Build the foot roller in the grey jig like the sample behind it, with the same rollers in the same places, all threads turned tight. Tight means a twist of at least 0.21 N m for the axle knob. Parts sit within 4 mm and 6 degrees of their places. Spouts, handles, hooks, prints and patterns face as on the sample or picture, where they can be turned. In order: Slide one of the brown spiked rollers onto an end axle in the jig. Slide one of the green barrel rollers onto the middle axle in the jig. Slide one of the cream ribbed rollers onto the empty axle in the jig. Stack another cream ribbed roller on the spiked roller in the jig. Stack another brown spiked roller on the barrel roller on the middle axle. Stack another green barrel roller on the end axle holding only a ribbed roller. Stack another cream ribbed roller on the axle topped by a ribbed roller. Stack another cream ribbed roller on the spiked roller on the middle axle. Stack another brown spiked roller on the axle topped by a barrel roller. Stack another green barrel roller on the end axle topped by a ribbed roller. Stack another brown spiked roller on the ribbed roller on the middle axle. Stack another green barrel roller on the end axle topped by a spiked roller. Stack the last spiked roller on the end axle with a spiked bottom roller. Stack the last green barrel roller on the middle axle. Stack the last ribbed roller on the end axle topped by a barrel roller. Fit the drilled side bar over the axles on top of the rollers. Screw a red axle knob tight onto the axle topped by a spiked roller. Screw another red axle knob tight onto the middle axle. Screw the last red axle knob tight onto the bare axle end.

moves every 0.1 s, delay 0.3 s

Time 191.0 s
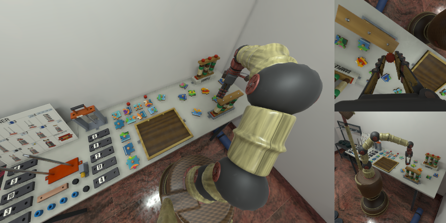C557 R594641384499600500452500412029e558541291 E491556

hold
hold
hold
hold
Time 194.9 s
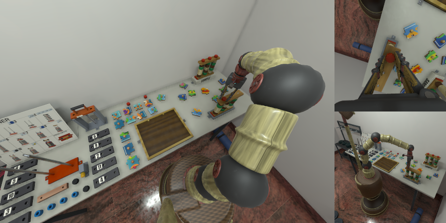C556 R602648382501600500428500569029e561542292 E491556

R499499499500544500500
R499499499500544500500
R499499499500544500500
R499499499500544500500
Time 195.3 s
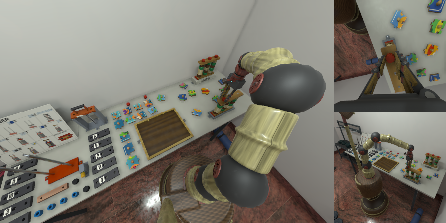C556 R602648381501600500483500598029e561541292 E491556

R499499499500544500500
R499499499500544500500
R499499499500544500500
R499499499500544500500
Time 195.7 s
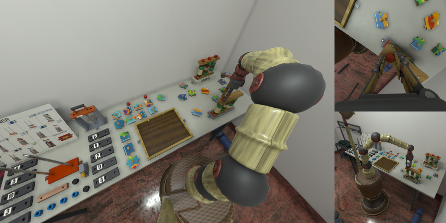C556 R602648381501600500545500590029e561541292 E491556

R499499499501544500500
R499499499501544499500
R499500499500544499500
R499500499500534500500
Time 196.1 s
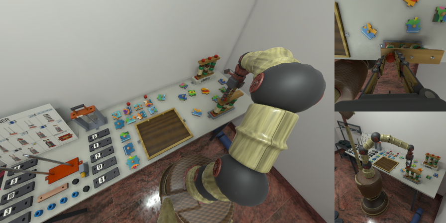C557 R601648381500600500589500546029e561541292 E491556

R499500499500517499500
R499500499500505499500
hold
hold
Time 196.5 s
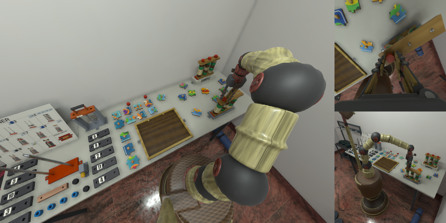C556 R602648381500600500599500489029e561541293 E491556

R499498499
R499497499
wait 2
R499498499501500500512
R499499499
R499500499500498499500
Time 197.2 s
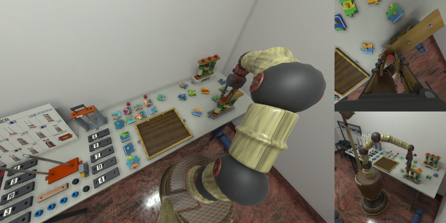C557 R601648381500600500599499484029e561541292 E491556

R499500499500496499500
R499499499500496500500
R499498498500492500500
R500498498500475500500
